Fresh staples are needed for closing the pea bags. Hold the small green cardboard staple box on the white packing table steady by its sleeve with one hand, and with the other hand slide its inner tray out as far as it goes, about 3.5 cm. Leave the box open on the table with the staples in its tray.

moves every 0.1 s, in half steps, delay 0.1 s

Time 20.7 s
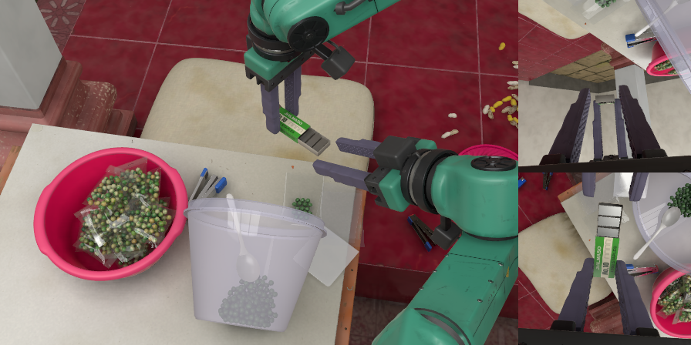C559 R501663368501600498430500428026e571582372 L515663353441556558431501428035e518604258

R502500499500460500500 L520458483
R500500500500442500500 L513450491e501472484
R501500502500426500500 L508452497e504472488
R501500502501414502500 L506460498
R500500500501406502500 L504474499
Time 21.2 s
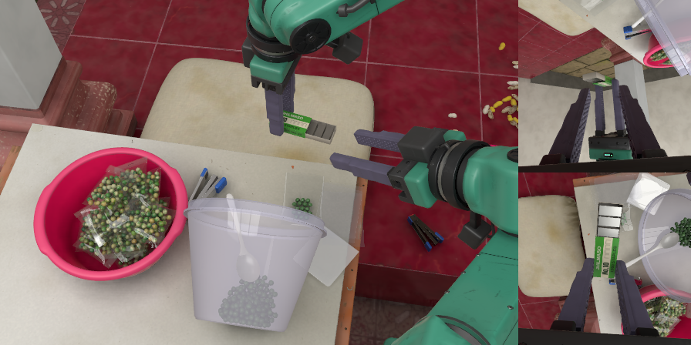C559 R500663367502600499467500406026e572585374 L520651349441556558430501428035e518598254

R500500497500404500500
R500502497500404500500 L501498502
R498502497498404501500
R498500497498402501500
R499500496498402501500
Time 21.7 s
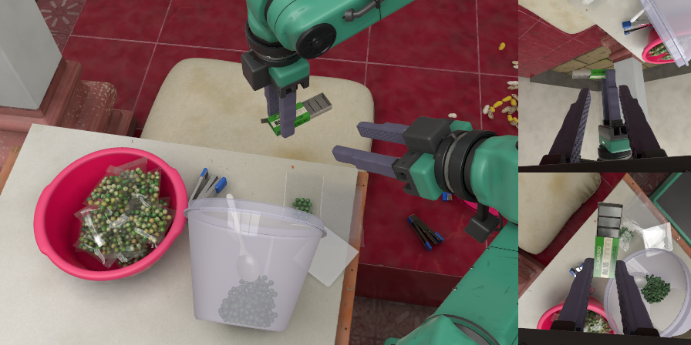C559 R500663366501600501553500415026e572589377 L520648348441556557431501428035e518596253

R499500496498402501500
R499500496498404501500
R497500495498404501500
R495500493498402501500
R497502492498408501500
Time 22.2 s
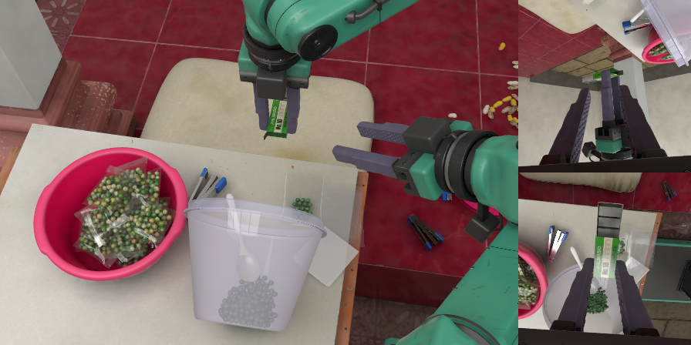C559 R499663365501600500599499490026e571593379 L520648348441556557431501428035e518596253

R498506494498418501500
R498508494500434500500
R497508495500452500500
R495520493500470500500
R492540489
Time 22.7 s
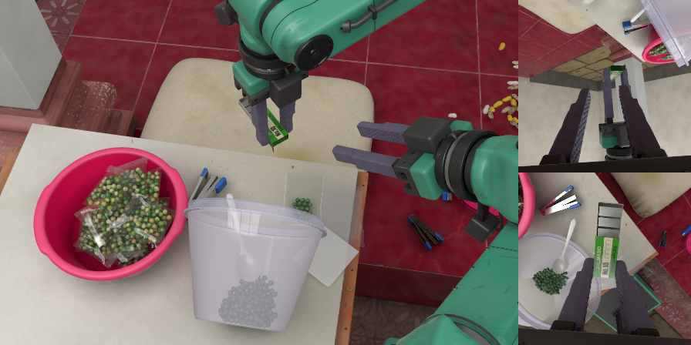C559 R498664363501600500583499555026e569594379 L520648348441556557431501428035e518596253

R488566486498496501500
R485594486498500501500
R485612489
R489618491
R494606495
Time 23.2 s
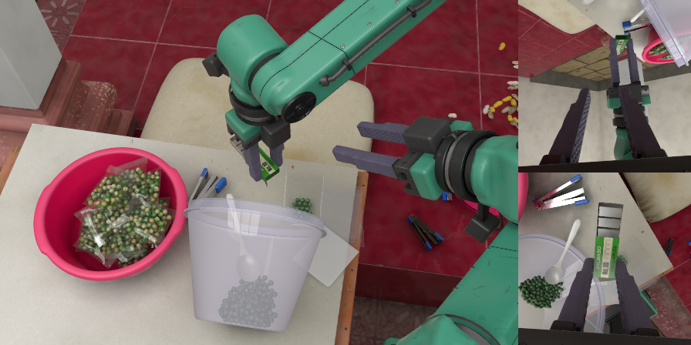C559 R494684359502600500580498560026e560598377 L520648348441556557431501428035e518596253

R499586498
R501558502
R501532502
R501516502
R501508502
